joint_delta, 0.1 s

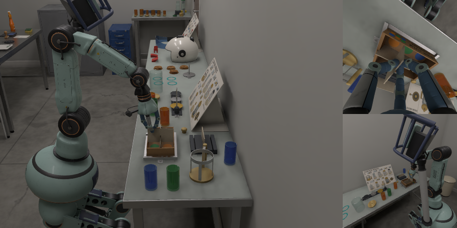R joints 9 -18 130 3 46 -96, 320 -49 115, 17 -3 -99, 9 100 -1, 0, tips 0 -10 146, 5 4 146, -5 4 146. Torso joints 88. Base. Camera 291 -1430 878, 8 89 -45, 100 -9 -1

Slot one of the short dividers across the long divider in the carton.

R499494514498482502515t500518489i478487483m523487482 B500500500
